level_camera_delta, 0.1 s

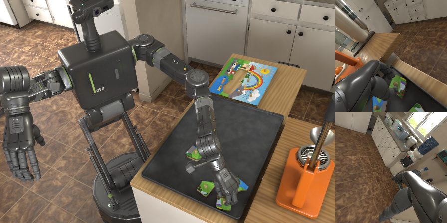R -404 643 532, 0 100 0, 14 0 -99, 96, tips 15 -12 123, 21 106 124, 4 106 125, -13 107 122, -28 104 102. L 122 1053 635, 0 100 0, -59 0 81, 27, tips 15 -25 124, 23 -67 126, 6 -68 126, -10 -40 66, -22 -39 60. Base. Camera 1102, -6 68 73, 100 8 0

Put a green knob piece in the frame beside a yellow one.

R500500500500500500500 L500500502500500500501t500500500i500500500m500501500r500500500l500500500 B500500500
